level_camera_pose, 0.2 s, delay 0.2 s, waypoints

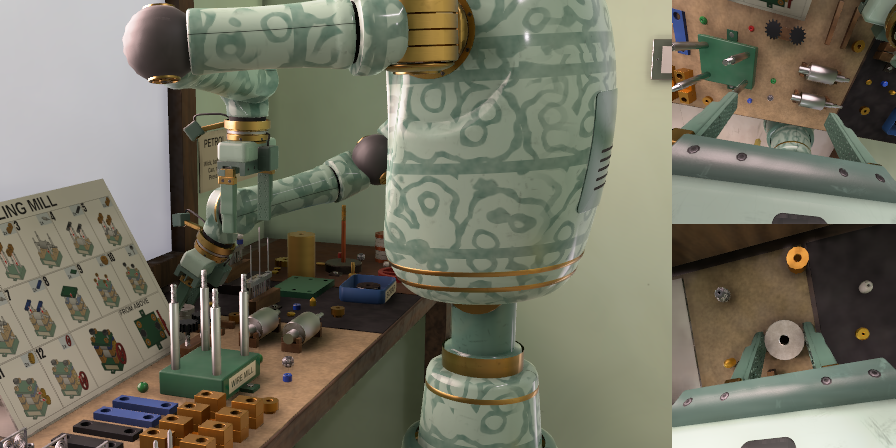R -274 470 1668, -47 87 16, 32 0 95, 46. L -134 270 1459, -1 100 0, 35 1 93, 110. Base. Camera 491, 0 19 98, 100 -1 0
R432618667453587516532500595046 L467568615499600500535501593110 B500500500

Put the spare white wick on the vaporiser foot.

R432614667454587516532500595040 L467568615500600500536500593110 B500501500
